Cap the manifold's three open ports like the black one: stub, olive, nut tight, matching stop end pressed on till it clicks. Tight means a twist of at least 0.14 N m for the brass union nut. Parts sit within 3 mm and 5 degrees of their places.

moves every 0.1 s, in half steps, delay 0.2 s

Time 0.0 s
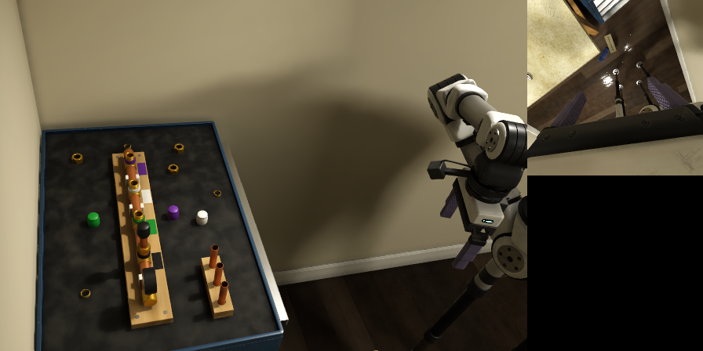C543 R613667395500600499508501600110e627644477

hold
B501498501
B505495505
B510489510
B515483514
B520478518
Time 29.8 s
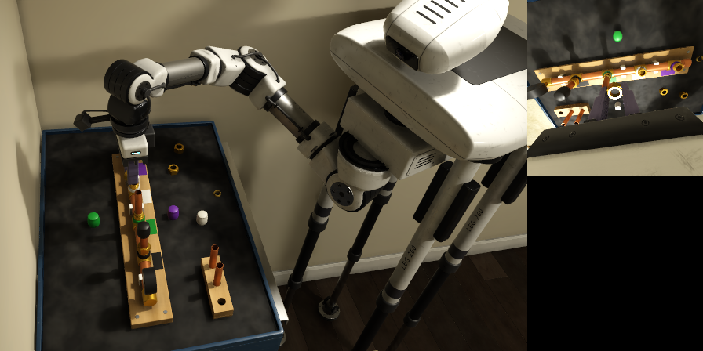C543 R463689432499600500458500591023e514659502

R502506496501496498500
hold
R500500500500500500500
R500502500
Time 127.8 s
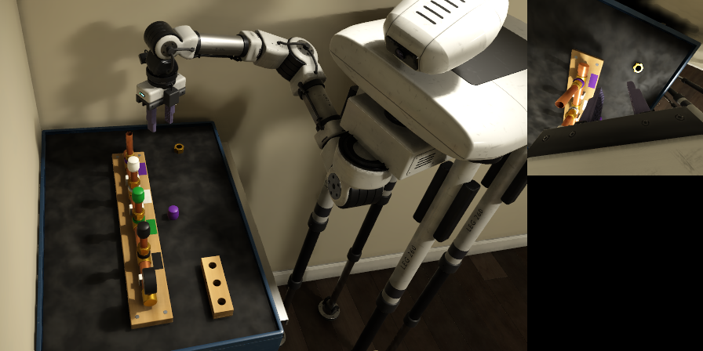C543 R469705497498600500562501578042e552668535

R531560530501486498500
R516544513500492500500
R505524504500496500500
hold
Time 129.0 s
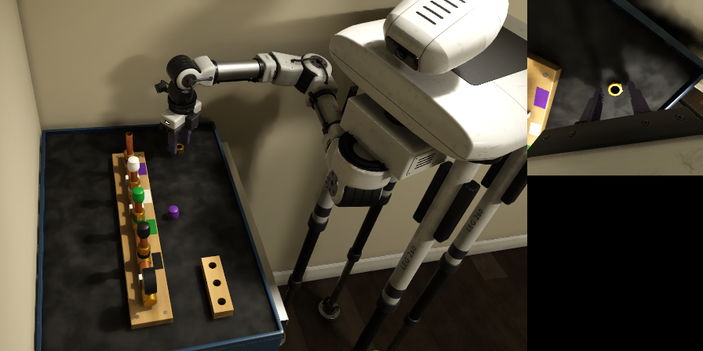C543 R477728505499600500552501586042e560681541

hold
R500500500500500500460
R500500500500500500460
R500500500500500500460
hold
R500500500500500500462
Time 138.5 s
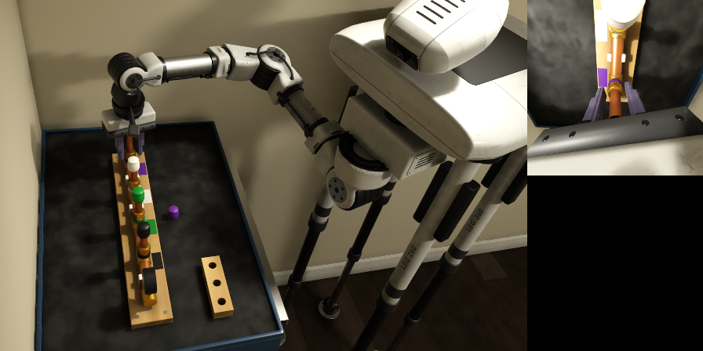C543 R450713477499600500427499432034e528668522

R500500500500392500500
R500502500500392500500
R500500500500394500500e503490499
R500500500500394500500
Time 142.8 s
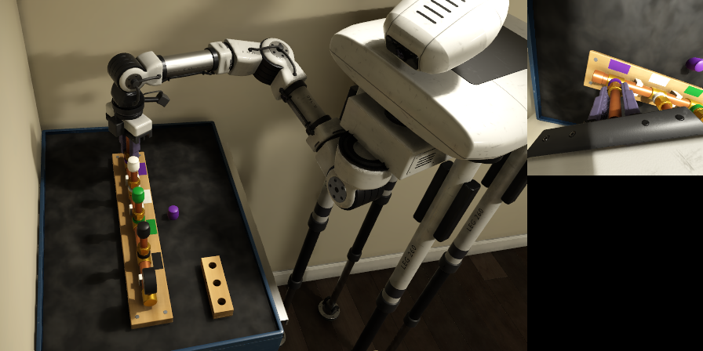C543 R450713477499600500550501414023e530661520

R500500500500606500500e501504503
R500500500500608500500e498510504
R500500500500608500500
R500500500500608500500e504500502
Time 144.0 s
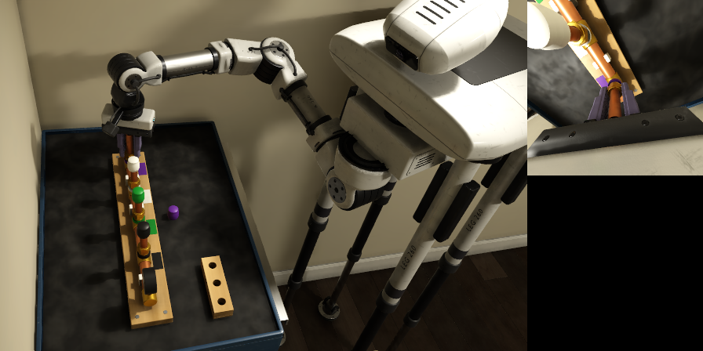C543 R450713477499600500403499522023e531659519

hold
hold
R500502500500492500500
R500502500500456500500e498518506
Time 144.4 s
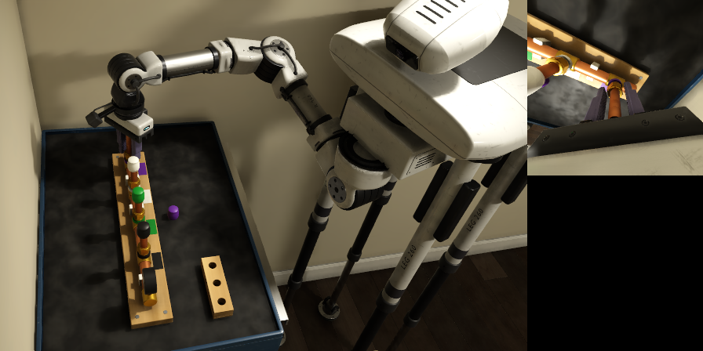C543 R450713477499600500418499557036e530660520

R502500501500416500500
R500500500500396500500
R500500500500394500500
R500500500500394500500
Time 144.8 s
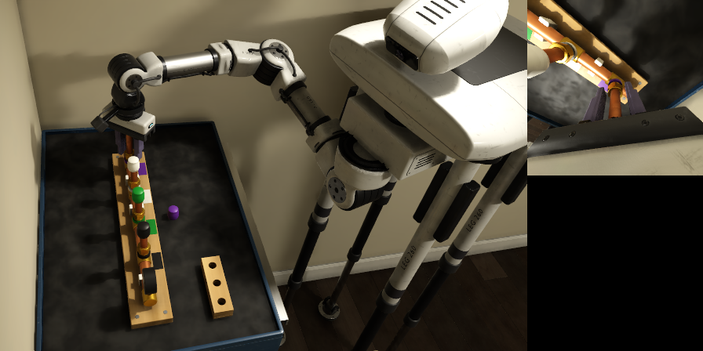C543 R451713477499600500400499508034e530665521

R500500500500392500500
R500500500500392500500
R500500500500394500500
R498500499499394502500
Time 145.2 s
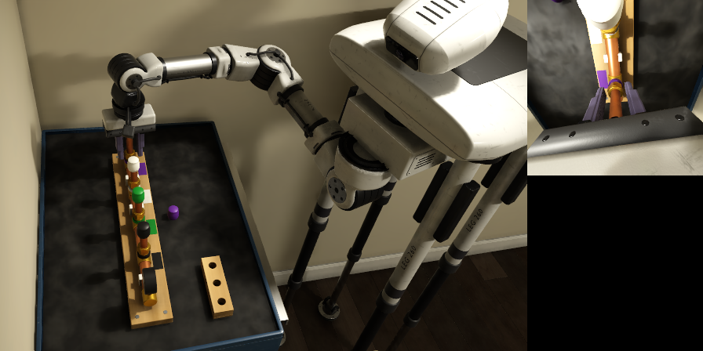C543 R450713477499600500419499441034e528669522

R500500500500394500500
R500500500500392500500
R500500500500392500500e504496502
R500502500500394500500
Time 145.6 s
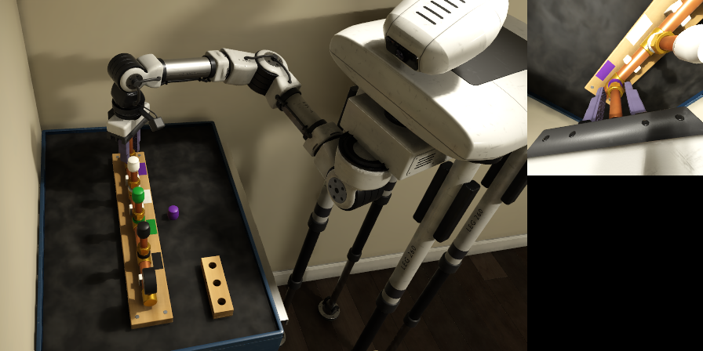C543 R450713477499600500486500401034e527673522

R500500500500394500500
R500500500500394500500
R500500500500392500500e504490500
R500500500499392502500
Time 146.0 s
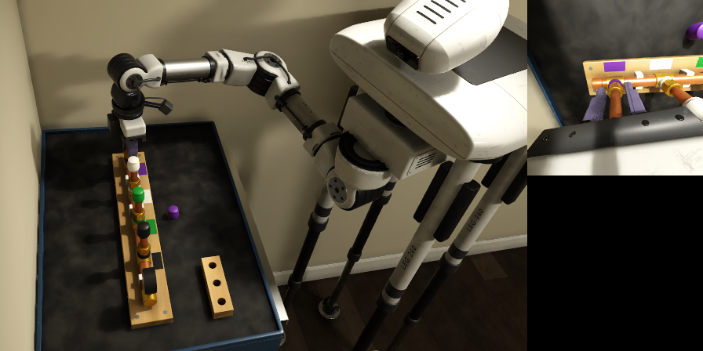C543 R450713477499600500561500421034e527674522

R500498500500394500500
R500500500500394500500
R500502500500394500500e501490498
R500500500500394500500e505478498
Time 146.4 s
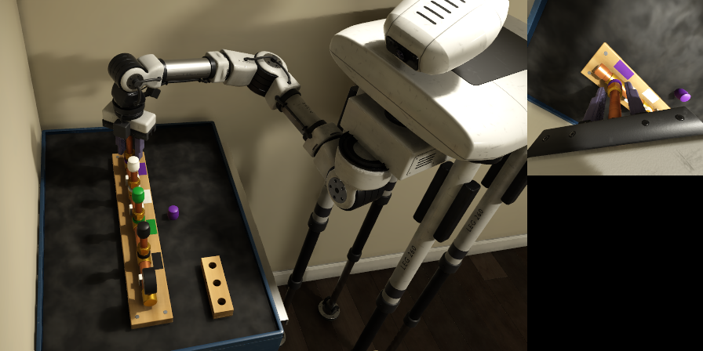C543 R450713477499600500600501500034e527674522

R500498500500392500500
R500500500500392500500
R500500500500394500500e500500500
R500500500500394500500e503488499
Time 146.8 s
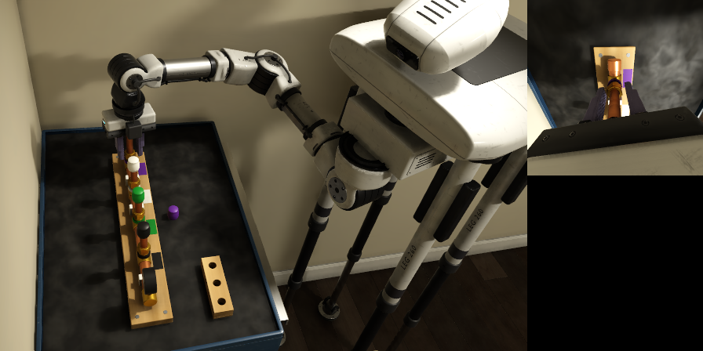C543 R450713477499600500576501565034e527673522

R500500500500400500500
R500500500500438500500
R500500500500478500500
hold
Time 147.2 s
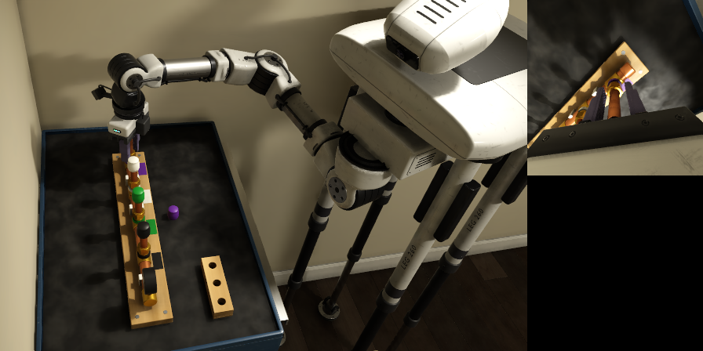C543 R450713477499600500512500599034e527672522

R500500500500500500466
hold
hold
hold
hold
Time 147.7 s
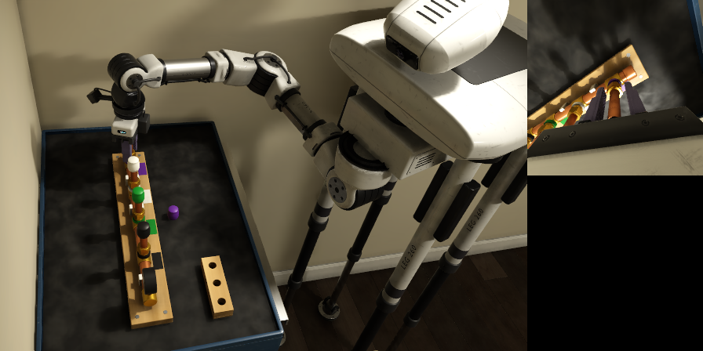C543 R450713477499600500508500600034e527672522

hold
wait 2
R500500500500546500500
R500500500500590500500
R500500500500606500500
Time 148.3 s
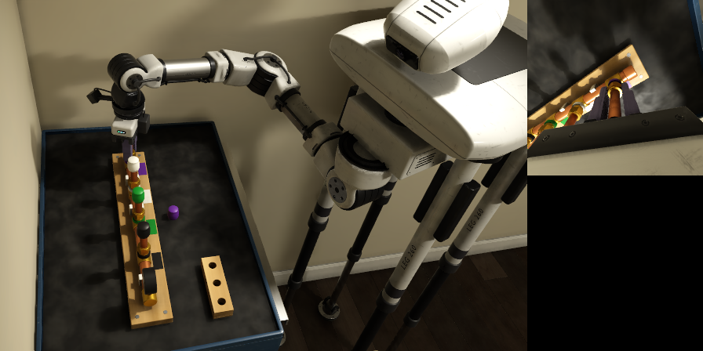C543 R450713477499600500512500599023e528672522

R500500500500606500500
R500500500500606500500
R500500500500608500500
R500500500500608500500e509472495
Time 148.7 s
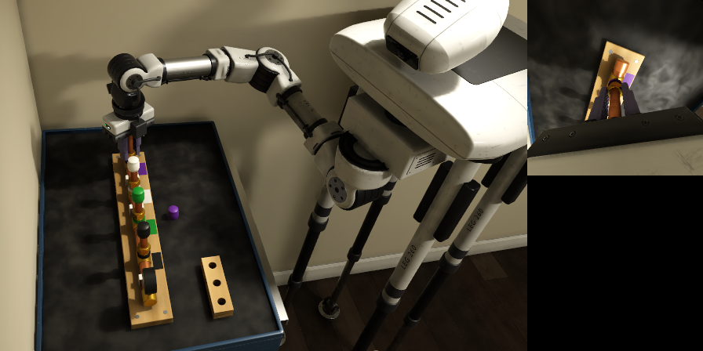C543 R450713477499600500579501561023e529668522

R500500500500606500500
R500500500500606500500
R500500500500608500500
R500500500498608499500e502498501
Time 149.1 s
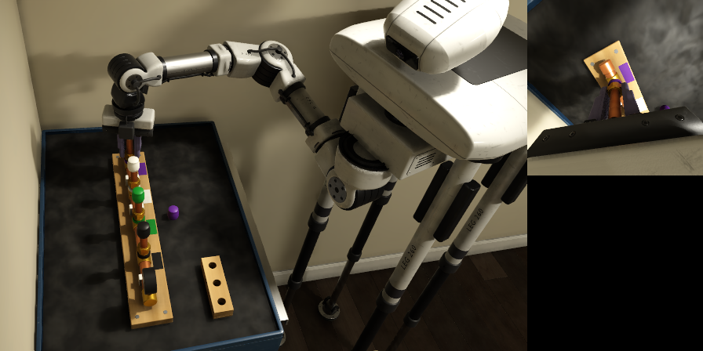C543 R450713477499600500599501485023e530662521

R500500500500606500500
R500500500500606500500e502500501
R500500500500608500500e498512504
R500500500500608500500
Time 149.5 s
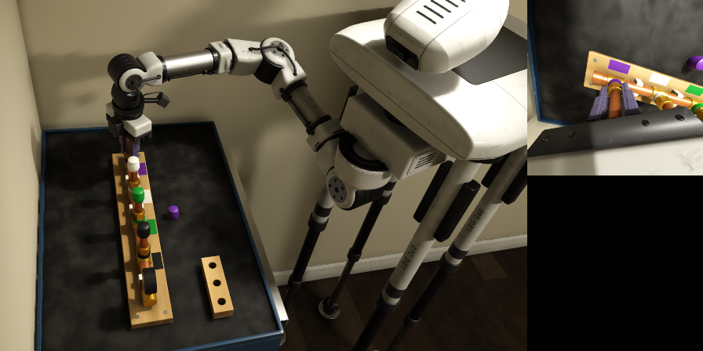C543 R450713477499600500549501413023e530661520

R500500500500608500500e503494499
R500500500500606500500e499504502
R500500500500606500500
R500500500500608500500e500502500
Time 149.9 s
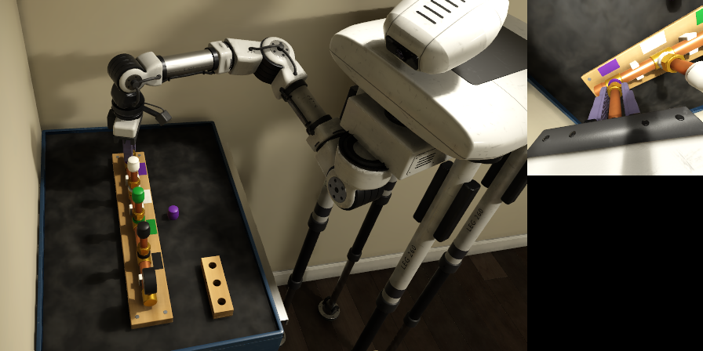C543 R450713477499600500471500404023e530662520

R500500500500608500500e497508501
R500500500500606500500
R500500500500606500500e502498501
R500500500500608500500e499506502
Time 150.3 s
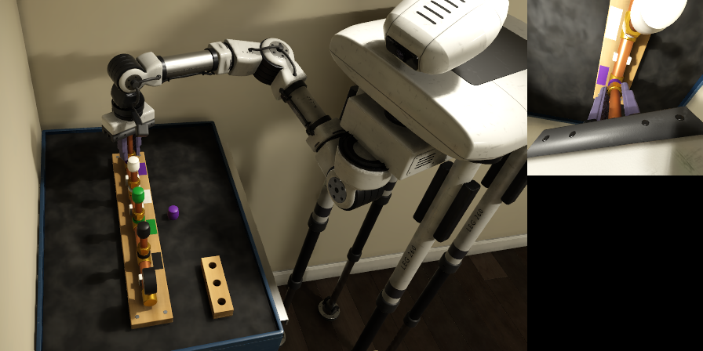C543 R450714477499600500411499455023e530661520

R500500500500608500500
R500500500500608500500
R500500500500600500500e503490497
R500500500500562500500
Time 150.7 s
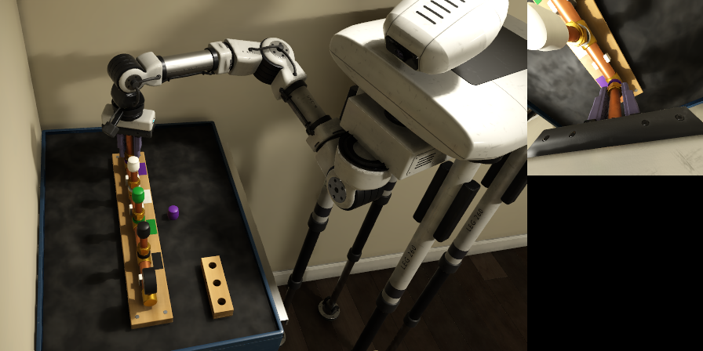C543 R450714477499600500403499524023e531659520

R500500500500522500500
hold
hold
R500500500500502500500
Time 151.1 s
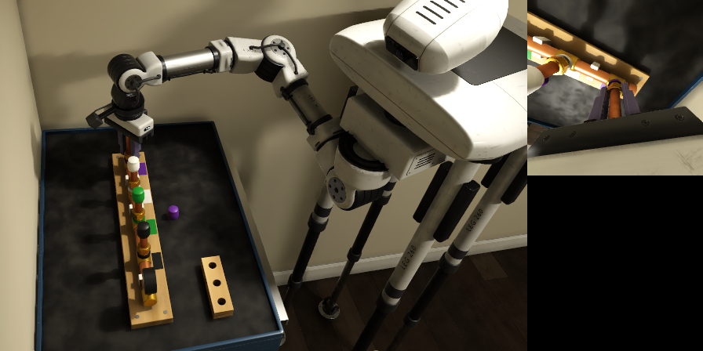C543 R450714477499600500417499556023e531659520

R500500500500500500520
hold
hold
hold
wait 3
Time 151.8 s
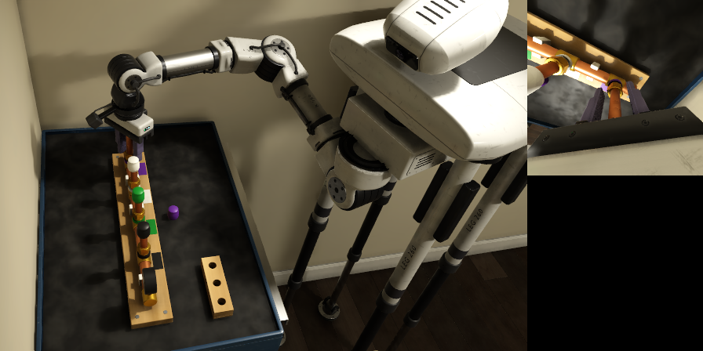C543 R450714477499600500417499556043e531659520

hold
R500482500500496500500
R500460500500492500500e501494498
R502434501500486500500e494504498
R503416499500480500500e492496492
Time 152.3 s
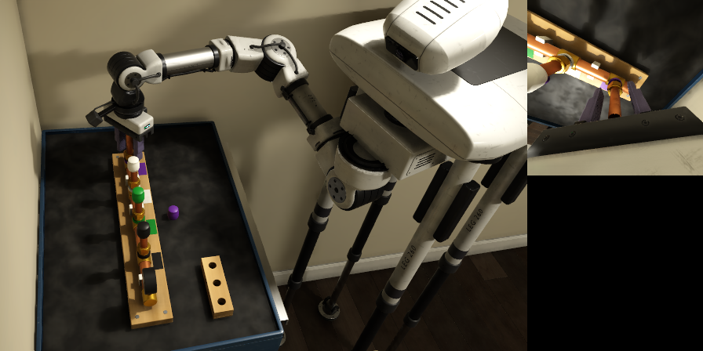C543 R450708477499600500415499553043e531659519

R508408492500476500500e493486486
R517406481500472500500e491488485
R534420464500470500500e490498492
R551442450500468500500e499496497
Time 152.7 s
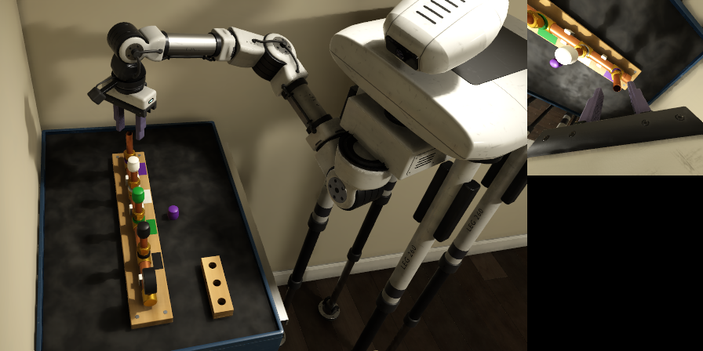C543 R452690475498600500408499538043e529657517

R563470437501470498500e507496503
R568494431501472498500
R568516429500474500500
R567534432500474500500
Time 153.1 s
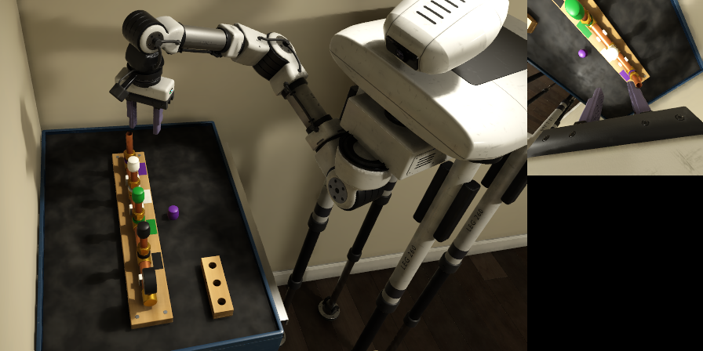C543 R465682462499600500401499516043e530656517

R559554440501472498500
R548572451499472497500
R534588464498472499500
R521596476498474499500e496536514
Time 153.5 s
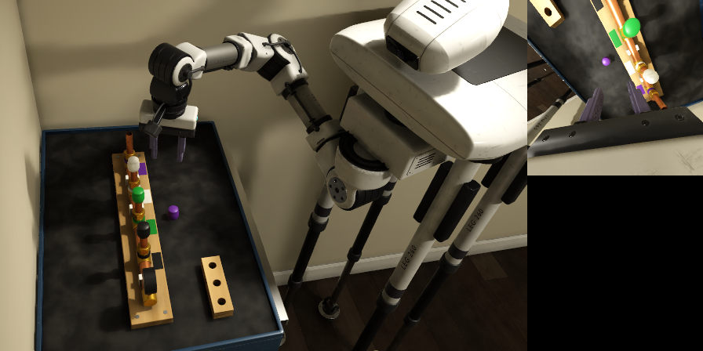C543 R478693449499600500400499496043e530660519

R510594487498476499500e504522512
R504588495500478500500
R502568501500484500500
R500546500498490499500
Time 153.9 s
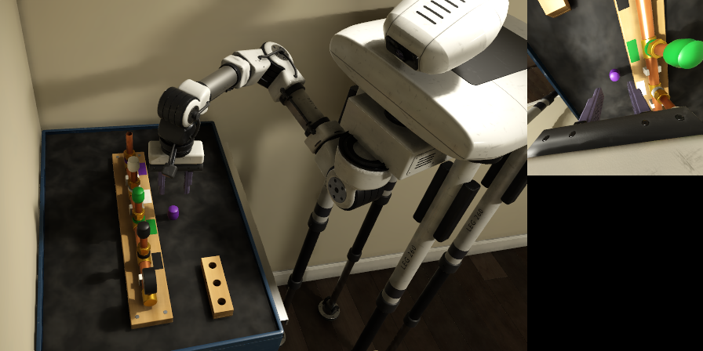C543 R481713446499600500403499477043e529667522

R500522500
hold
hold
R500512500
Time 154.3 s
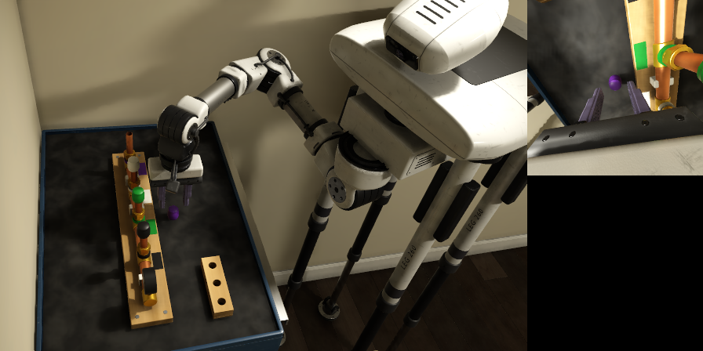C543 R481720446499600499404499473043e529670523

R498524499
R499532497
R501536498
R500534500
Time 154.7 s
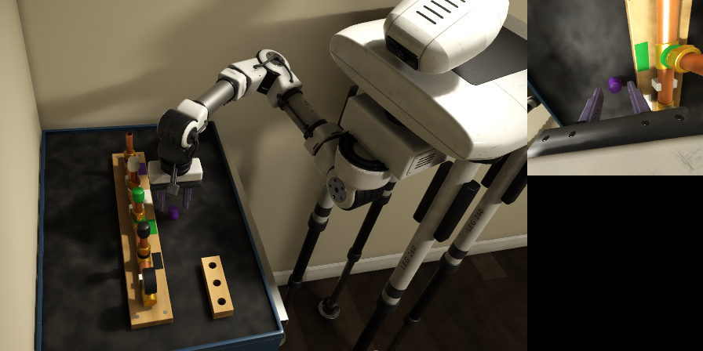C543 R481724446499600499404499473043e529672523

R499526502
R500514500
hold
hold
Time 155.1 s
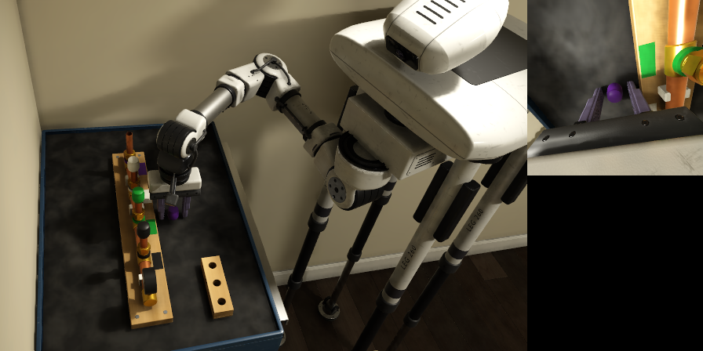C543 R481730446499600499404499473043e528675524

R500500500500500500460
R500500500500500500460
R500500500500500500460
R500500500500500500461
hold
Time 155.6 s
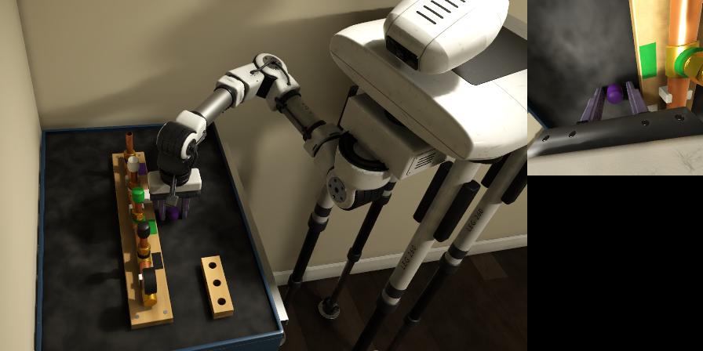C543 R481730446499600499404499473025e528675524

hold
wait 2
R500480500
R500456500
R501430503
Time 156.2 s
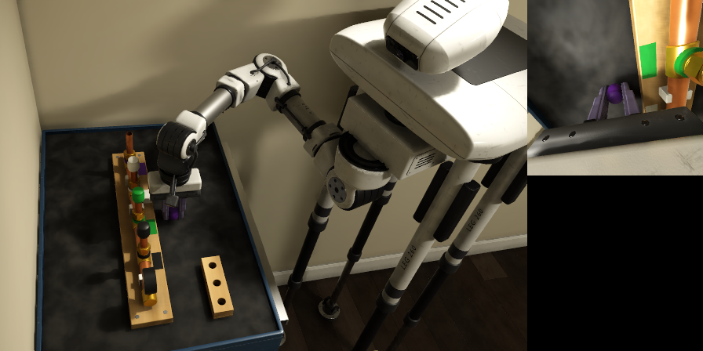C543 R481728446499600499404499473024e528674524

R499412502
R496400505e504458486
R489398511e504460486
R477404525e504464486
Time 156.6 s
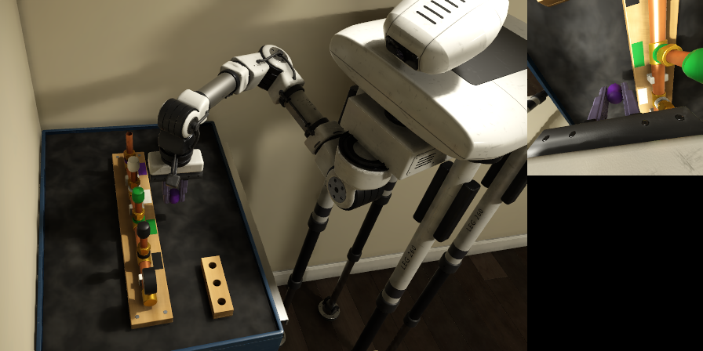C543 R481710446499600499404499473024e530666522

R462416539e505470489
R447436554e501482492
R436456566e496492494
R428476574e492500494
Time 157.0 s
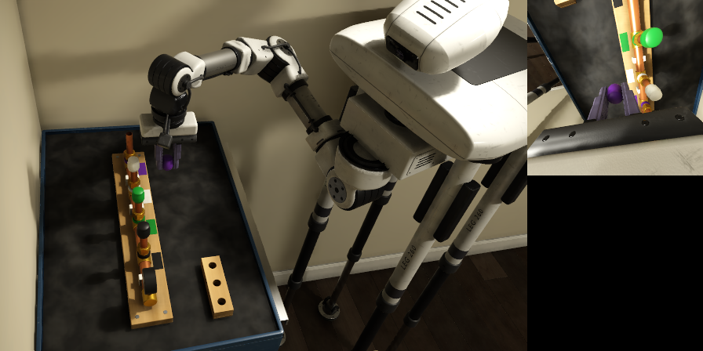C543 R471690456499600499404499473024e531659520

R427490576e488506493
R429496572
R434500566
R455512546
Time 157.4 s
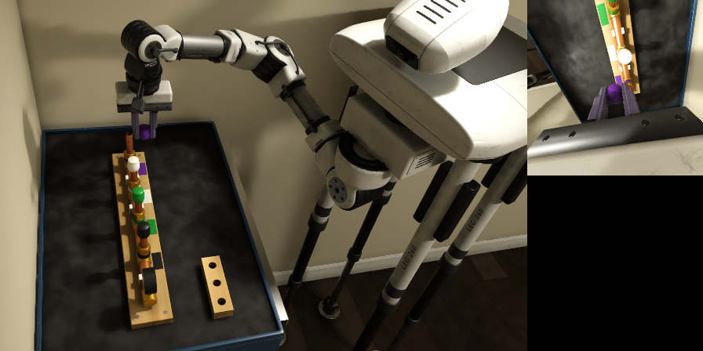C543 R457687470499600499404499473024e528660518

R475524524
R489520511
hold
hold
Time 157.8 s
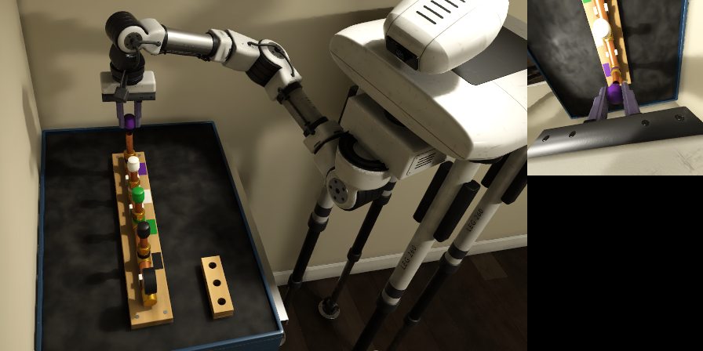C543 R450691477499600500404499473024e526662517

hold
R501512498
R499524497
R498526499
R500522500
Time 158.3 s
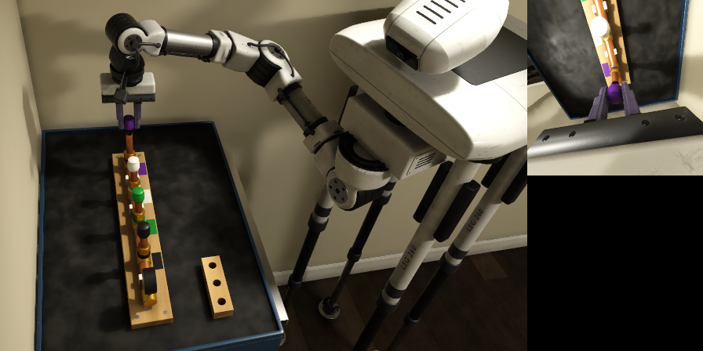C543 R450693477499600500404499473024e526663518

R500522500
R500520500
R501520498
R501520498
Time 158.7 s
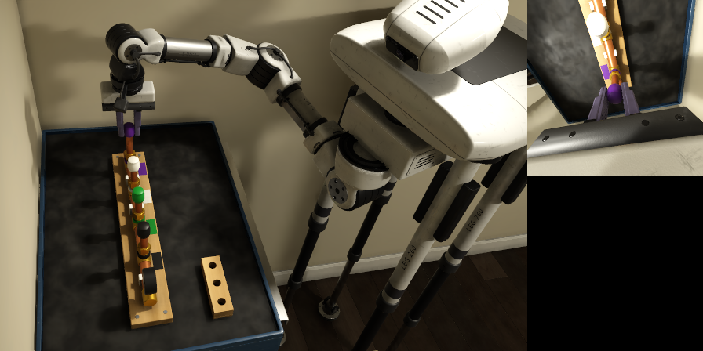C543 R450697477499600500404499473024e527666519

R500520500
R499518502
R500512500
R500512500
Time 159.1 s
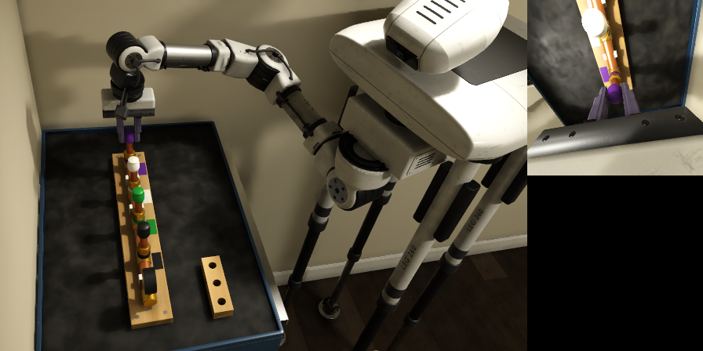C543 R450701477499600500404498473024e527667520

hold
hold
R500504500
R500498500
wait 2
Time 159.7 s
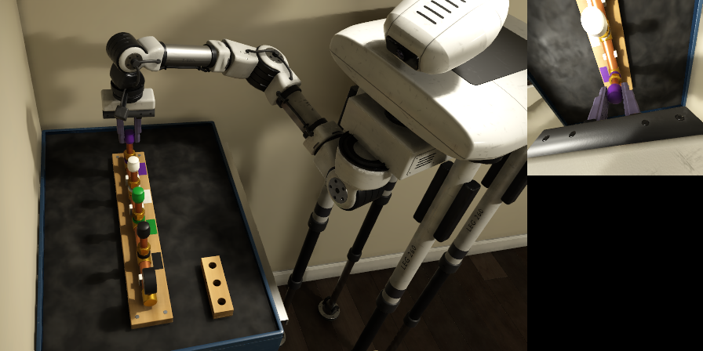C543 R450701477499600500404499473024e527667520

hold
R500500500500500500519
hold
hold
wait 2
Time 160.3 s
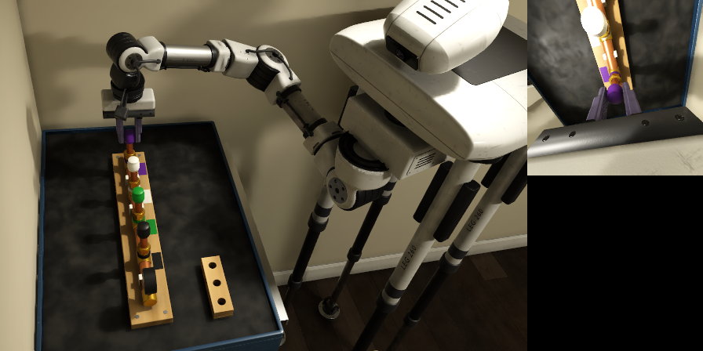C543 R450701477499600500404499473041e527667520

hold
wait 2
R500486500
R500466500
R504444500
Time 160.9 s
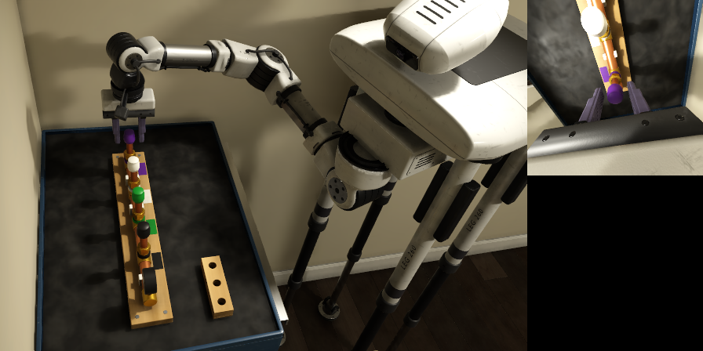C543 R450699477499600500404499473043e527666520

R512432498
R535434493
R558444490
R569456490e537482520
